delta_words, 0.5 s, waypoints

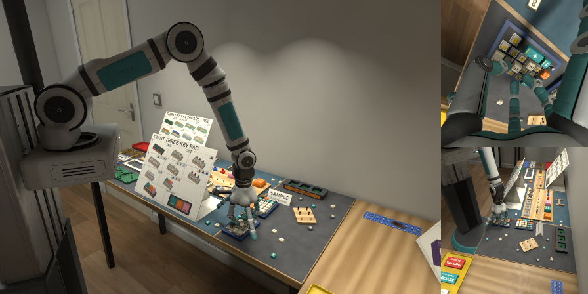R 71 593 837, 0 100 0, 85 0 52, 27, tips 0 -22 146, 113 -36 129, 13 17 146, -13 17 146, -112 -36 130. Base. Camera 644, -1 34 94, 100 2 0

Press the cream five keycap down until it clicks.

R right 8 up 9 away 14 tipaway 3 ccw 10 tipright 3 open 24t500488500i500500500m507510500r492511500l498499498
